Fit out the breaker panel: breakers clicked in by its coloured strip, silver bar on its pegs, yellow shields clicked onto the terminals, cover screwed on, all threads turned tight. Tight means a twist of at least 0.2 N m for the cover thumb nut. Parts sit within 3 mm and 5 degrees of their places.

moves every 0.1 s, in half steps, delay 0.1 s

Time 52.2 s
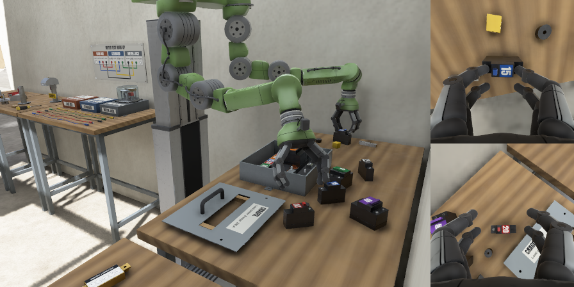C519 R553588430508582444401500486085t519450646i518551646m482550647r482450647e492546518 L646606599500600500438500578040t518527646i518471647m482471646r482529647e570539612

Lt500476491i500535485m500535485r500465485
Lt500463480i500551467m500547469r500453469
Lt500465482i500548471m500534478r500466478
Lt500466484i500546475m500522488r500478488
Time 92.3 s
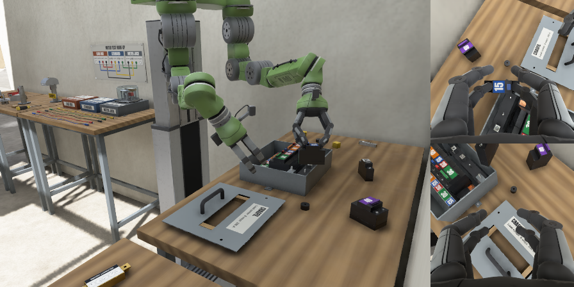C519 R524584458555582513522500403051t519466647i518534647m482534647r482466647e472542524 L569576476488582443403501523029t519522646i518477646m482474647r482526647e545536579

L421498582503548501500m500516495
L421508579501544502500
L438528565501532502500m500517495r500483495
L459546545503522501500
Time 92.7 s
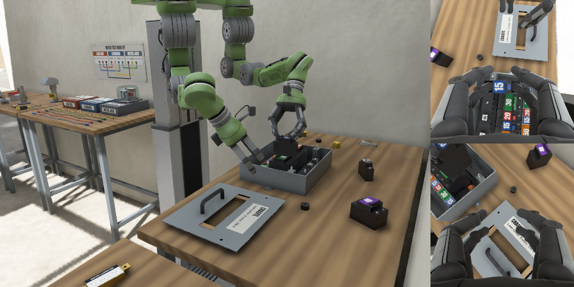C519 R524584457555582513522500403051t519466647i518534647m482534647r482466647e472542524 L552577492472582450415502552029t519522646i518477646m482475647r482526647e539539592

L480558521r500482494
L493564509501504502500m500518494
L499558503r500481494
L499542503m500519494
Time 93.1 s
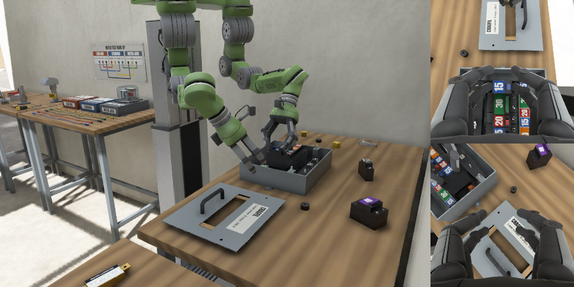C519 R525584457555582513522500403051t519466647i518534647m482534647r482466647e472542524 L548590496467582453419501559029t519522646i518477646m482475647r482525647e537543596

L499522503r500480493
Lm500520493
hold
Lm500521493r500479493
